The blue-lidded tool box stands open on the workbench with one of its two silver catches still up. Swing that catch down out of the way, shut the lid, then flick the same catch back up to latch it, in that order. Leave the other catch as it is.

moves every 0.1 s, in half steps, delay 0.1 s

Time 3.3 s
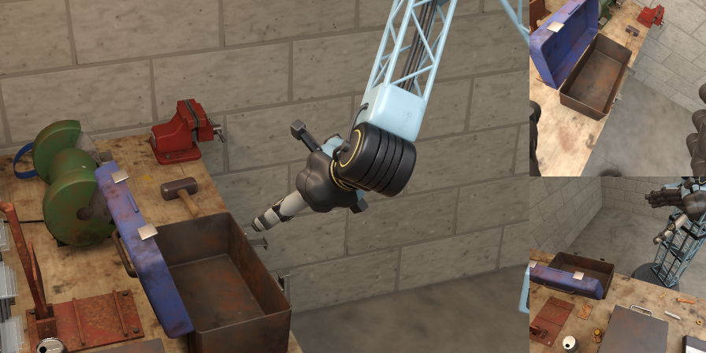C531 R515690560469561573575469558152t500408676i530590678m500590678r470590678e583581593

hold
R499512512489512494500t500503500i500497500m500497500r500497500
R495530532473530484500t500507500i500493500m500493500r500493500
R489544549460546479500t500510500i500490500m500490500r500490500
R488546555456554478500t500511500i500489500m500489500r500489500e483548586
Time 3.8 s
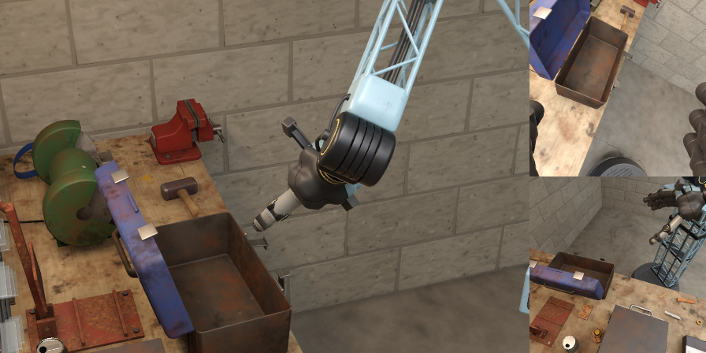C531 R515694564483570569580469552149t500412677i530585679m500585679r470585679e583583597

R492542554457556480500t500509499i500489499m500489499r500489499e484552591
R493538552459556483500t500508499i500489499m500489499r500489499e491552588
R493538552462558488500t500506500i500490500m500490500r500490500e498548584
R493538552463560490500t500506500i500490500m500490500r500490500e504550583
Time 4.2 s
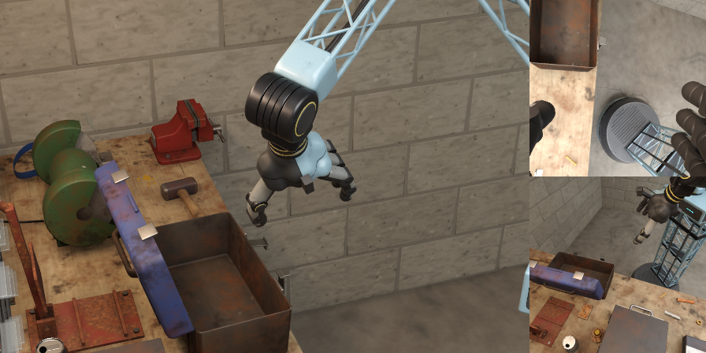C531 R514702574516588545592470527124t500423676i530571678m500571678r470571678e580592614

R495534550465562490500t500507500i500489500m500489500r500489500
R497532551467564493500t500508500i500488500m500488500r500488500
R497532551470564496500t500509499i500488500m500488500r500488500
R497534551472566496500t500509499i500495500m500495500r500495500
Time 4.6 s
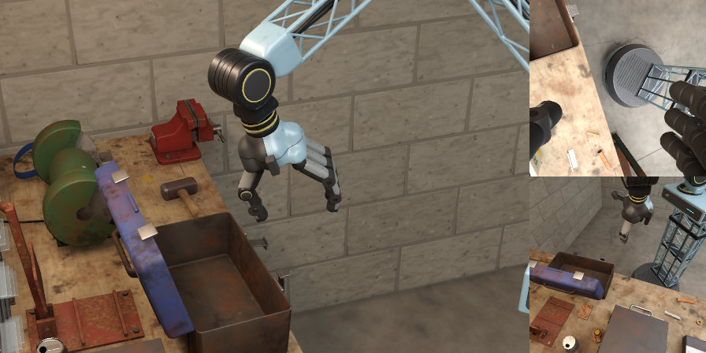C531 R513709582533593517594467497107t500430676i530560678m500560678r470560678e581602629

R498534549474566496500t500509500i500495500m500495500r500495500
R498534549476568497500t500510500i500497500m500497500r500497500e541540573
R500536547478568497500t500510500
R502536548482568498500t500504500i500496500m500496500r500496500
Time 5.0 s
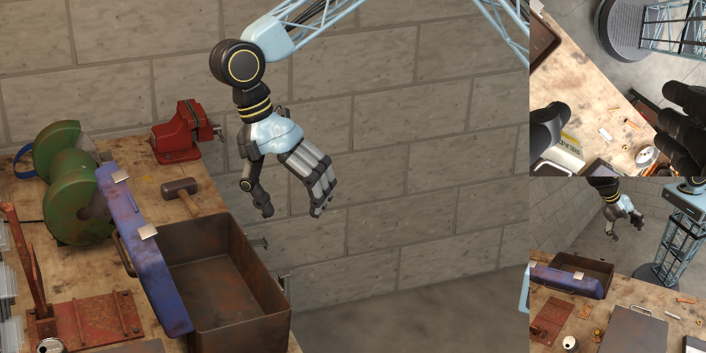C531 R512717593535592480581460457088t500441676i530552678m500552678r470552678e588609644

R502538548484570499500t500499500i500499500m500499500r500499500
R503538544486570499500t500501500
R503542544488570497500i500499500m500499500r500499500
R503544544490570498500t500510500i500496500m500496500r500496500
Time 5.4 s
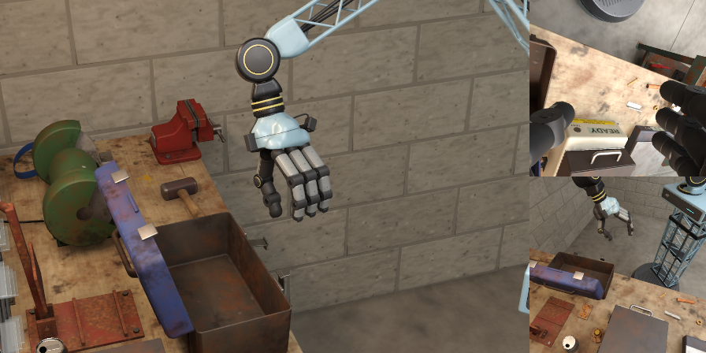C531 R512724601520588457552453429084t500443676i530550678m500550678r470550678e599614655

R503546542492570498500t500501500i500501500m500501500r500501500
R504546540495570497500t500502500i500501500m500501500r500501500
R504550540495572497500
R502554539497572497500
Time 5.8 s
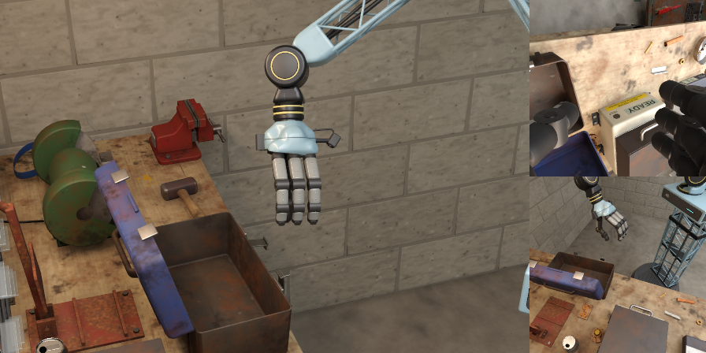C531 R512734610498585447511448415080t500447676i530550678m500550678r470550678e610614661

R504558538499572496500
R504558538501570494500
R504562536504570493500
R502568535504570493500
